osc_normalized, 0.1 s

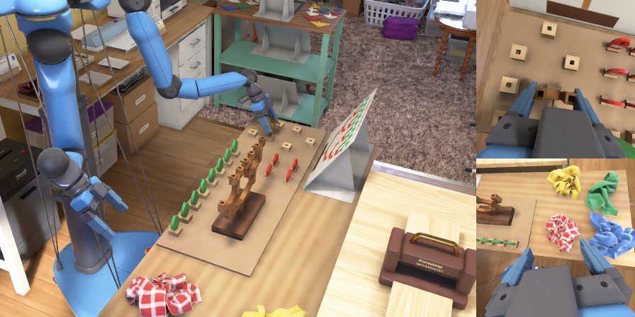R 389 -428 268, 61 16 -78, 26 -97 0, 94. L 512 486 82, 50 0 -87, 0 -100 0, 71. Base. Camera 1058 -1230 1204, -30 75 -59, 92 39 3

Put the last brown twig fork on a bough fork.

[0.000, 0.000, 0.000, 0.000, 0.000, 0.000, -1.00, 0.015, -0.047, 0.055, 0.000, 0.000, 0.000, -0.31, 0.000, 0.000, 0.000]
